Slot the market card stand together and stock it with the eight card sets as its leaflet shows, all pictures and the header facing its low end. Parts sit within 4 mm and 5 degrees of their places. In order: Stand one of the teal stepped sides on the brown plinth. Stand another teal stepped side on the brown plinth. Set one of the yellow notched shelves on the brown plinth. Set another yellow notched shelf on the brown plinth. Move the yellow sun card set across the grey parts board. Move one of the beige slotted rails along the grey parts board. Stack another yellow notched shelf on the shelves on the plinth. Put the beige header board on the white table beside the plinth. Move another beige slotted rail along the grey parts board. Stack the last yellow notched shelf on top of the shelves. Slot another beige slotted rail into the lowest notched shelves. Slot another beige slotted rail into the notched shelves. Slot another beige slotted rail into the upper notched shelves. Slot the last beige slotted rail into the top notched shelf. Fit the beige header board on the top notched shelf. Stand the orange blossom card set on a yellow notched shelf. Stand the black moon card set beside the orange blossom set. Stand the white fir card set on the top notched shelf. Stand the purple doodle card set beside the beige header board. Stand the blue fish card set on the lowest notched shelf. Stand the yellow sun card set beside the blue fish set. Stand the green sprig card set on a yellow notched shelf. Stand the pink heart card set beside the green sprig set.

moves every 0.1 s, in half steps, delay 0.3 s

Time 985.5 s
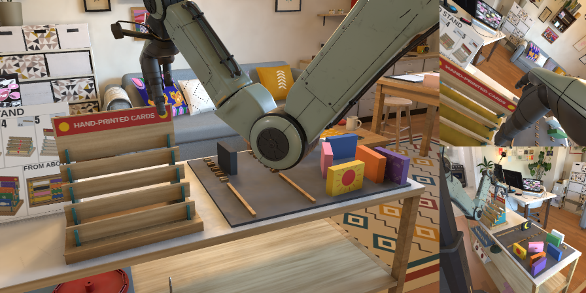C520 R462544454498600503467496594082t520487648i520625648m508553590r487548580e530549390

R605520520498504499500
R602520521
R602520521499502498500
R604520522499504498500
R602522521
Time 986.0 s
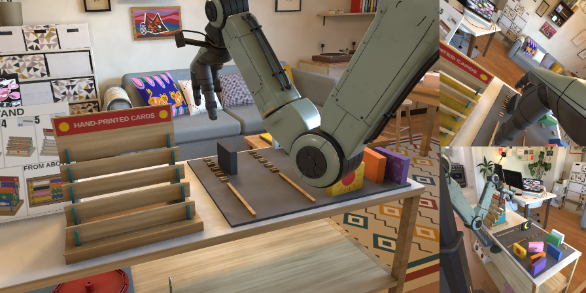C520 R492550460498600502469497595082t520487648i520625648m508553590r487548580e547557387

R602522521
R603520519501504498500
R604520522
R604520522
R602520521499504498500
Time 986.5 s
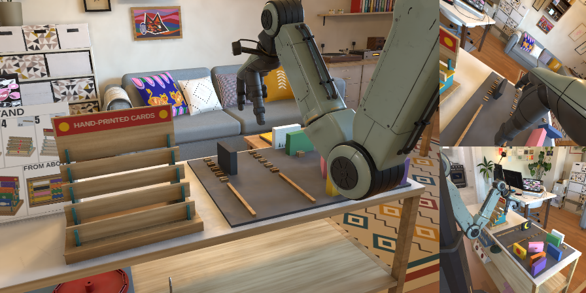C520 R521556467499600502471498596082t520487648i520625648m508553590r487548580e562560383

R603520519
R603520519
R602520521501502498500
R604520522500504500500
R604520522498504499500
